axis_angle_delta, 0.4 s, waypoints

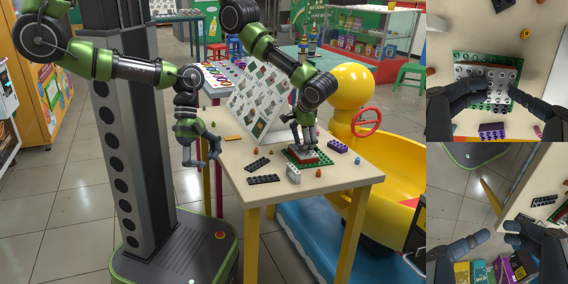R 261 -152 84, 40 15 -90, 28 92 27, 19, tips 0 -19 130, 12 17 131, -12 17 131. L 460 133 34, 0 -1 -100, -62 78 -1, 29, tips 0 25 129, 12 -21 129, -12 -21 129. Base. Camera 605 -820 542, -39 80 -46, 90 43 -3

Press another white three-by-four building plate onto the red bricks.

right position: 0.0 0.0 0.0; rotation: -0.79 -0.60 -0.09 0.1; gripper: 1.9; thumb: 0.0 0.0 0.0; index: 0.0 0.0 0.0; middle: 0.0 0.0 0.0
left position: 0.0 0.0 0.2; rotation: 0.85 0.45 -0.27 0.2; gripper: 1.4; thumb: 0.0 -1.1 -0.4; index: 0.0 0.6 -0.2; middle: 0.0 0.6 -0.2
base: 0.0 0.0 0.0
